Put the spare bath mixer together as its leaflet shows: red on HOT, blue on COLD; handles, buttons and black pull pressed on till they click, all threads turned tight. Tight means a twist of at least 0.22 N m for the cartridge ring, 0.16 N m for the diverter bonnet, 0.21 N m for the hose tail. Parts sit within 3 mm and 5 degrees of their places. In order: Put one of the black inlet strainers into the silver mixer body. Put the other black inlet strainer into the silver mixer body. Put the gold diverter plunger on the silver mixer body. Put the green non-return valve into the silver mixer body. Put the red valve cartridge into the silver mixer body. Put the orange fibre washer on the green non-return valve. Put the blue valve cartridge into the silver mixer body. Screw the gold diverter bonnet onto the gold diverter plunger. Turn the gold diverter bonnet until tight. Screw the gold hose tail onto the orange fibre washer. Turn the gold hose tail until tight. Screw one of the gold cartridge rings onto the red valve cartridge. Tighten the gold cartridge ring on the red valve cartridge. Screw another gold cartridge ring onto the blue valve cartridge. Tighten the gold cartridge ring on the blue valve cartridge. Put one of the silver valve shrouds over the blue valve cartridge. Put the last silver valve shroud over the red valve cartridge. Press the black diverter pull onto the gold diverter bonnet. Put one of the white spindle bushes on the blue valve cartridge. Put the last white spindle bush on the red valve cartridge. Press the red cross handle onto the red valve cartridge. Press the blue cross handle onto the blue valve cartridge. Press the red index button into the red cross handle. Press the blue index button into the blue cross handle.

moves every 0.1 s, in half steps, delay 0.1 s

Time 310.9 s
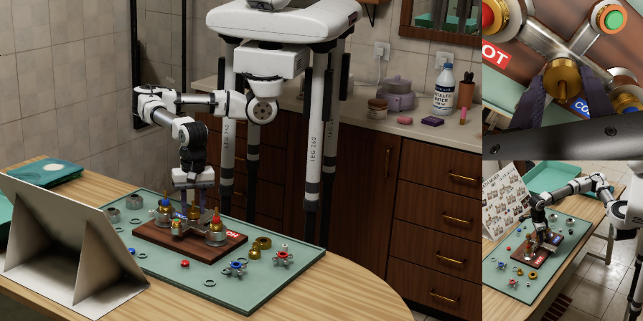C522 R471716686500600501402500483039e430659767

R500502500500584500500
R500502500500584500500
R500502500500584500500
R500502500500584500500
R498502500500584500500
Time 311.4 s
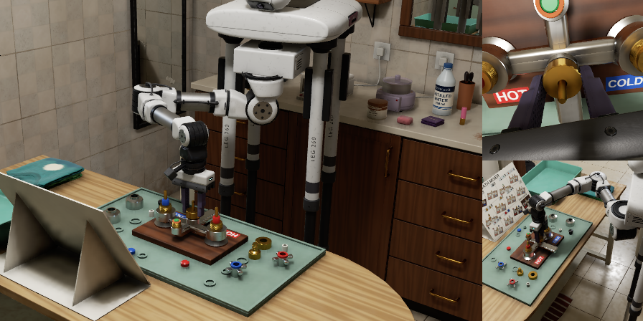C522 R471716686499600500422499563039e431658767

R498502500500578500500
R498502500500574500500e500502500
R498502500500574498500
R498500500500562498500
R500500500500534500500
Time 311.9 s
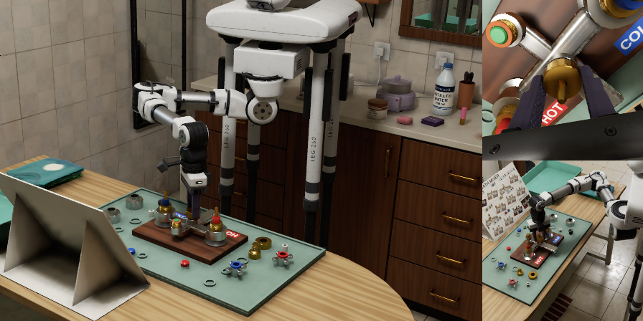C522 R471716686500600501481499598039e431657767

hold
hold
R500500500500502500514
hold
hold
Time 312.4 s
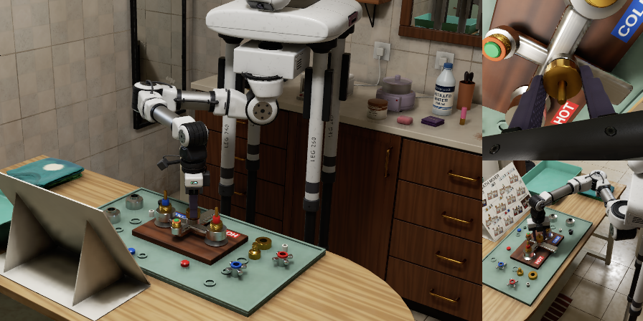C522 R471717686500600500490499600046e431657767

hold
hold
hold
R500478500
R500452500500496500496
R504426498500478500500
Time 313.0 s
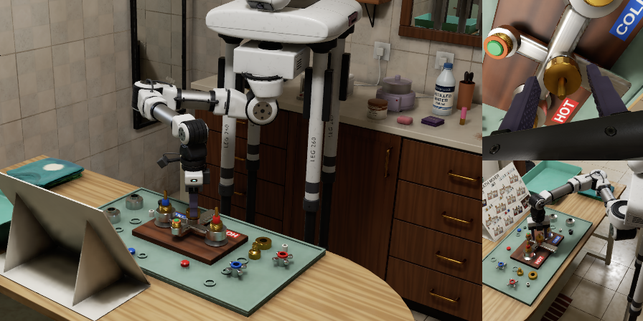C522 R471713686500600500490500600052e431656767

R515416493500454500500
R542432473500428502500
R569458455500410502500
R586480444500400500500
R588494442500400500500
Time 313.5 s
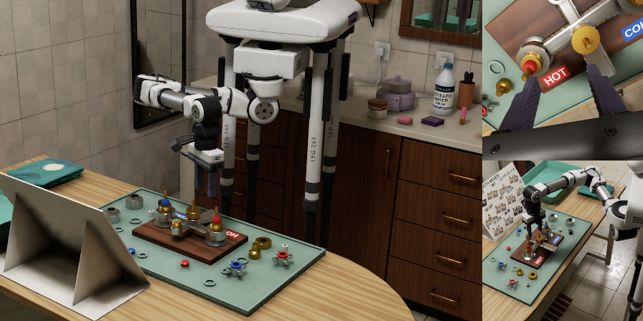C522 R484697678499600501429499571052e435648753

R588506444498400500500
R588516446498400500500e538526410
R580536449498400500500
R569556453498400500500
R559570460496404500500
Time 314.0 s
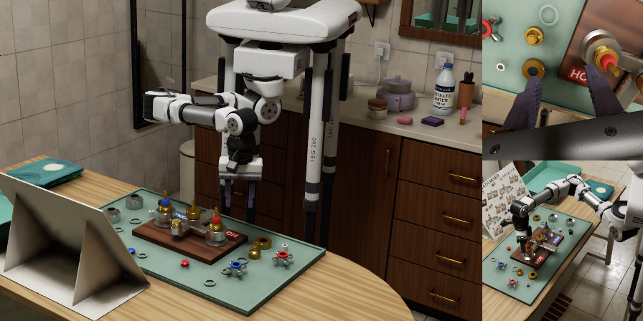C522 R506704664499600500401499485048e445655730

R550572467496412500500
R531562480498438500500
R515548489498464500500
R504526496498484500500
R502508500
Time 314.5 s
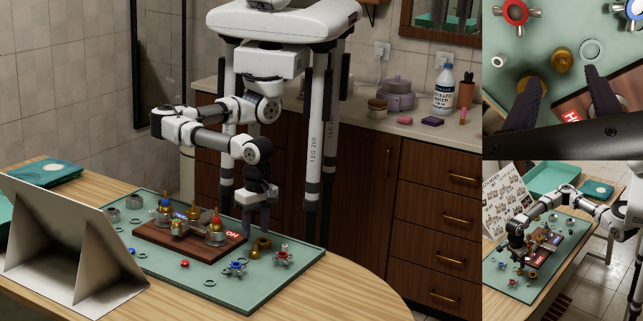C522 R514718659500600499420499439048e449662724

hold
hold
R498522500502502500500
R498544500
R500556498502500500500
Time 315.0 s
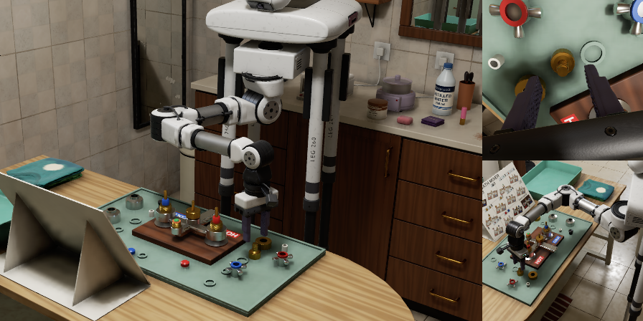C522 R514723659499600500420499440048e450665723

R500554500
R500542500
R500528500
hold
hold
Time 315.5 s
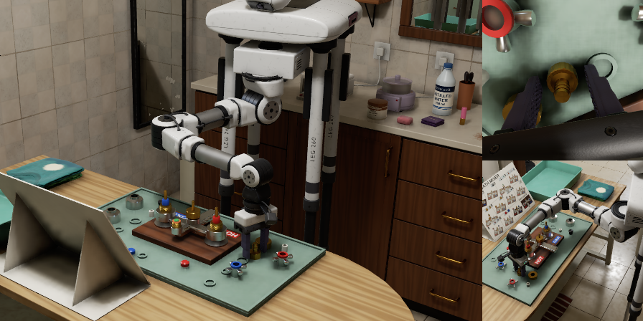C522 R514733659499600500421500439048e450670723

R500500500500500500471
hold
R500500500
hold
hold
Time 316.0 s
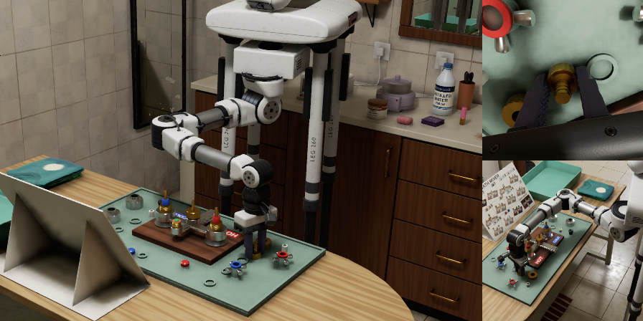C522 R514733659499600500421500439031e450670723

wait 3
R496478502500488500500
R492452503500472502500
R476430506500444502500
R461418509500416500500e478464529
R445414512500402500500e471466540
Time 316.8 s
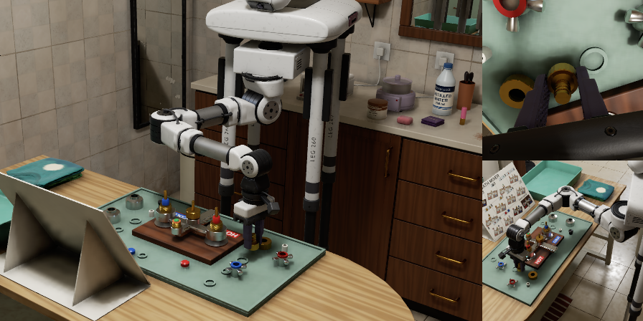C522 R511724659499600500436499423030e449664725

R439416516498398502500e473464542
R435420516498396502500e475470542
R431426517500396502500
R418448521500396502500
R406472522500396502500e470482564
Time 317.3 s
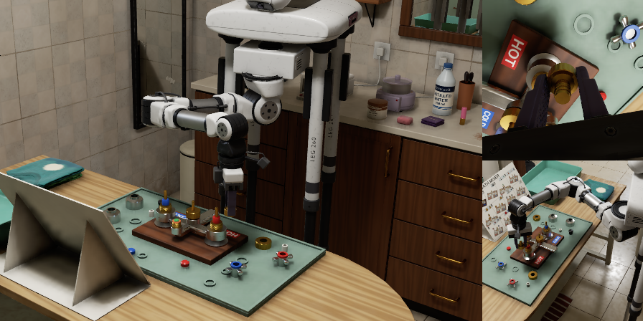C522 R495702663499600499524499403030e441656736

R400500523500396502500e471488566
R402518523500396502500e474510562
R406532522500400502500e476530559
R416540520500408502500e483528547
R443542514500434502500
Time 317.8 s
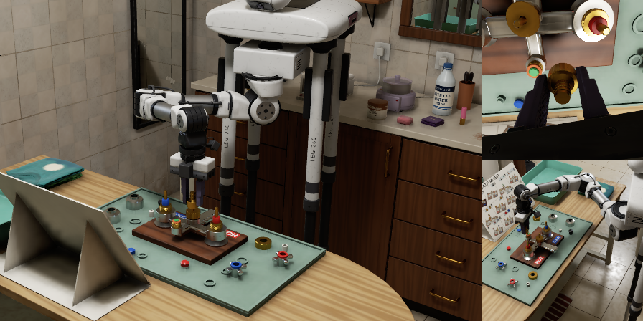C522 R469702670501600499593499464030e434657753

R470536506498462502500
R488522501500482500500
R498508502500494500500
hold
hold
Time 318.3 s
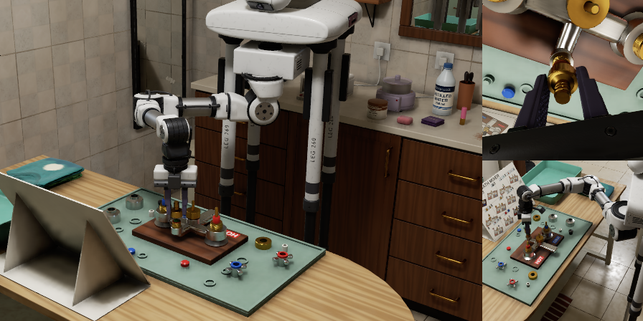C522 R461709672501600499600499497030e432662758

R500508500
R500518500502500500500
R500520500
R500516500502500502500
R498516500
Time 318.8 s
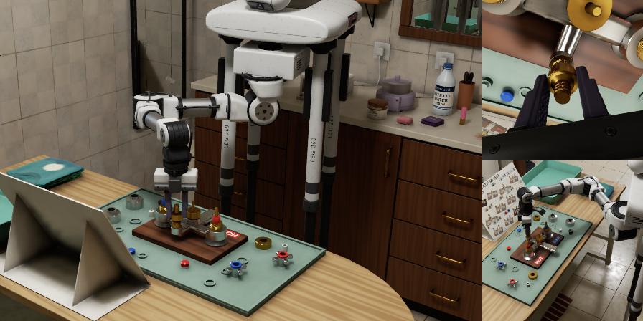C522 R461713672501600500600499497030e432663758

R500514500
R500514500502500500500
hold
hold
R500510500
